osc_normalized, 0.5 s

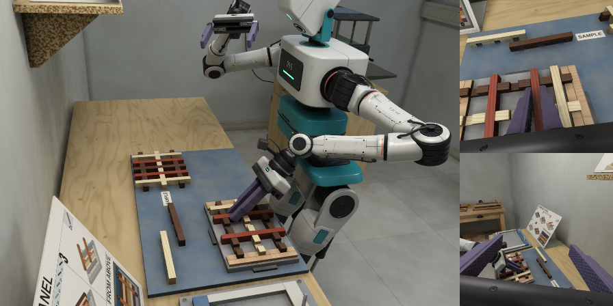R 394 86 435, 38 89 -23, 90 -42 -12, 128. L 423 408 50, 66 3 -75, 4 -100 0, 15. Base. Camera 687 1284 706, -23 -86 -46, -97 23 6

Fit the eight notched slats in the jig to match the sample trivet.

[0.000, 0.000, 0.000, 0.000, 0.000, 0.000, -1.00, -0.001, 0.000, 0.029, -0.003, -0.001, -0.004, 0.49, 0.000, 0.000, 0.000]
